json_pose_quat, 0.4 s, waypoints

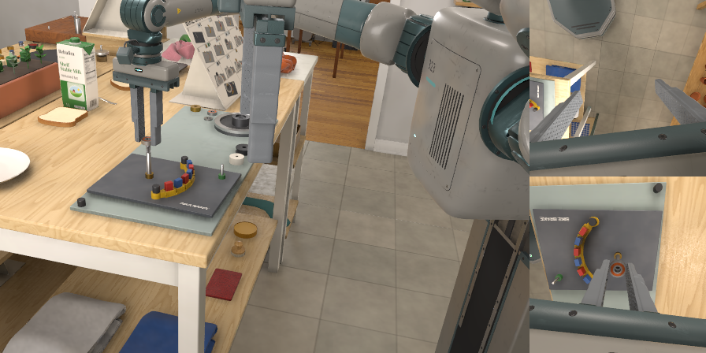R 636 -262 119, 0 0 -100, 88 -47 0, 29. L 459 243 353, 0 0 -100, 0 100 0, 128. Base. Camera 514 784 565, -12 -88 -45, -99 9 7
{"right": {"position": [0.636, -0.262, 0.119], "rotation": [0.001, -0.857, -0.516, 0.000], "gripper": 0.029}, "left": {"position": [0.459, 0.243, 0.353], "rotation": [0.001, 0.001, -1.000, 0.000], "gripper": 0.128}, "base": [0.000, 0.000, 0.000]}

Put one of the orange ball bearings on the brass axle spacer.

{"right": {"position": [0.636, -0.263, 0.111], "rotation": [0.001, -0.857, -0.516, -0.001], "gripper": 0.000}}
